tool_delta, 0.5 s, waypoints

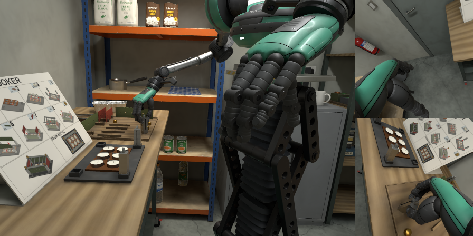R -135 262 1007, -1 100 1, -72 0 -69, 17, tips 16 30 124, 24 63 125, 6 61 125, -9 41 57, -21 40 52. L 114 78 303, 1 100 -1, 88 0 48, 96, tips 15 12 123, 21 -106 124, 4 -106 125, -13 -107 122, -28 -104 102. Base. Camera 1191, 1 24 97, 100 -3 0

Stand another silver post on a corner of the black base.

R500507486500500498485t501517495i499493498m499491496r499501499l500501499 L500500500500500500500 B500500500
